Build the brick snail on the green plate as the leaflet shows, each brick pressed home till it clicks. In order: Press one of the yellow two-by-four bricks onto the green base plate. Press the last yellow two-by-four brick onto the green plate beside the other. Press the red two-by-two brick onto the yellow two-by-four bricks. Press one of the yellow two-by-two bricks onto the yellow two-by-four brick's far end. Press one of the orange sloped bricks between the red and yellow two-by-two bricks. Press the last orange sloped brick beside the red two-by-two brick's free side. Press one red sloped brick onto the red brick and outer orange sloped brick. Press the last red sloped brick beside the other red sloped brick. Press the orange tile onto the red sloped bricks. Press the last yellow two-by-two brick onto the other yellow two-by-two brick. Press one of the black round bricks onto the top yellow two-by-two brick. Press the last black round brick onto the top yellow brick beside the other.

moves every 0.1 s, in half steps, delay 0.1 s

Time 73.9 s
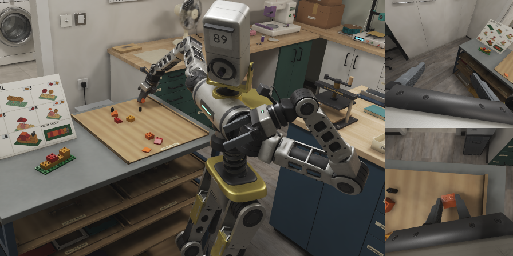C528 R448737762460588524551499586031e509644708 L530636490415552500508513599110e622664494

R455480410500470502500
R449492402500470502500e494478494
R449498402500470502500e490486495
R449498402500470502500e484488495
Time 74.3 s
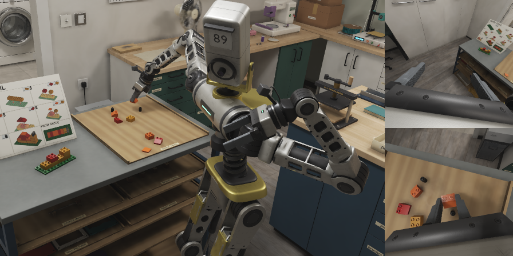C528 R439731744455588516533500594031e510637706 L530636490415552500508513599110e622663495

R449498400500470504500
R451498400500470504500
R451498400500470502500
R451498400500470502500
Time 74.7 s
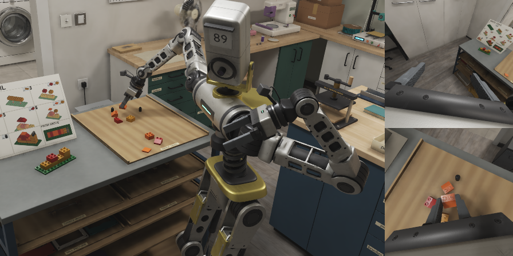C528 R428731723451587506511499599031e506634705 L530636490415552500508513599110e622663495

R451498400500470502500
R451498400498470504500
R451498400498472504500
R451498400498472502500
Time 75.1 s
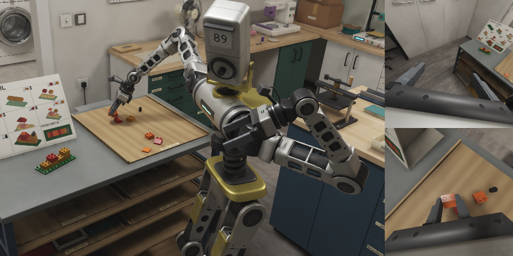C528 R417730702449586494488500599031e498634703 L530636490415552500508513599110e622663495

R453498400500470502500
R453496400500470504500
R453496398498470504500
R451498398498470502500
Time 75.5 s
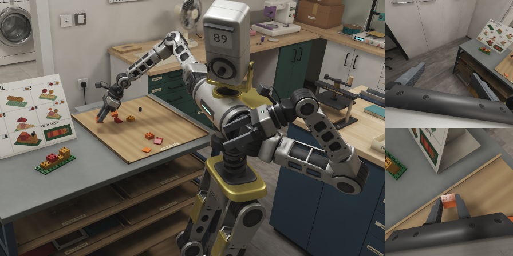C528 R407730680450585483467500594031e491641702 L530636490415552500508513599110e622663495

R451498402498470502500
R453496404498470504500e479652486
R453494402498472504500e463636463
R453496398498470502500e446614442
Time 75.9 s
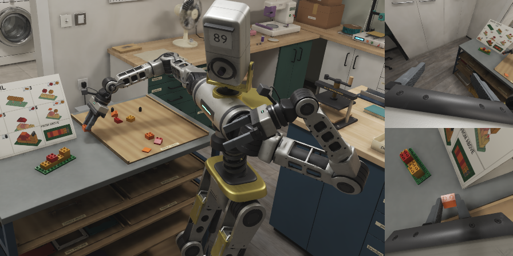C528 R397730659454584471447500585031e487667702 L530636490415552501508513599110e622663495

R453498398498470502500e439586431
R455500398498470502500
R455498400498470502500
R457500403498472502500
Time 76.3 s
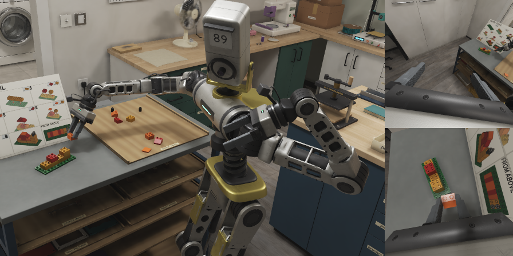C528 R387729637461583460429501571031e474687688 L530636490415552500508513599110e622663495

R461504411498474502500
R473512438500482502500
R485518465500490502500
R495514488
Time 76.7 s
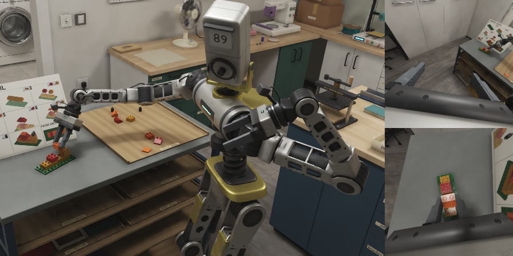C528 R378730619468582453417501556031e462691672 L530636489415552500508513599110e622664495

R498504498
hold
R500500500
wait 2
R502504498
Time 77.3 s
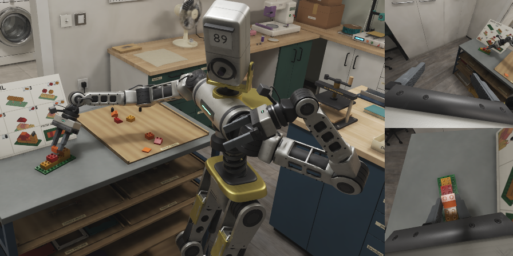C528 R378732617469582452416500555031e462692670 L530636490415552500508513599110e622664495

R506508498500502502500
R506508498
R502506502500502500500
R500504504
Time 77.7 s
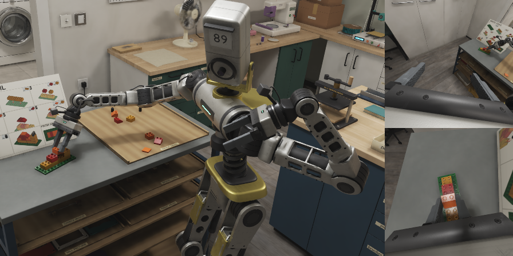C528 R379733617468582452417499556031e463693671 L530636490415552500508513599110e622664495

R502504502
R502506502
R500508500
R498510498508500495500
